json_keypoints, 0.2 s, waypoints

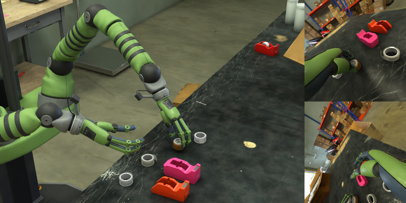R 791 -219 226, 37 91 -20, 82 -42 -39, 42, tips 17 47 145, 23 104 144, 6 102 144. L 772 47 31, 0 0 -100, -98 19 0, 39, tips 17 -62 142, 24 -116 142, 5 -115 144. Camera 1527 -1199 986, -48 73 -48, 84 54 -3
{"right": {"points": [746.3, -328.4, 249.6, 765.4, -206.5, 238.1, 815.9, -232.2, 214.1], "thumb": [17.0, 46.7, 145.4], "index": [23.1, 104.0, 143.8], "middle": [6.3, 102.4, 143.7]}, "left": {"points": [771.7, 47.7, 150.6, 743.1, 53.2, 30.5, 801.0, 41.8, 30.7], "thumb": [16.6, -61.8, 141.7], "index": [23.8, -116.2, 141.9], "middle": [5.3, -115.4, 143.7]}}

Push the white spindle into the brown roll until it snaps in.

{"right": {"points": [751.4, -309.7, 266.0, 765.6, -188.5, 245.1, 811.3, -214.7, 214.0], "thumb": [17.1, 46.7, 145.4], "index": [23.2, 104.2, 143.8], "middle": [6.2, 102.4, 143.7]}, "left": {"points": [771.4, 55.1, 175.9, 750.7, 48.8, 55.9, 793.8, 40.0, 57.0], "thumb": [21.8, -88.0, 130.2], "index": [22.8, -101.3, 145.2], "middle": [6.0, -102.6, 144.7]}}
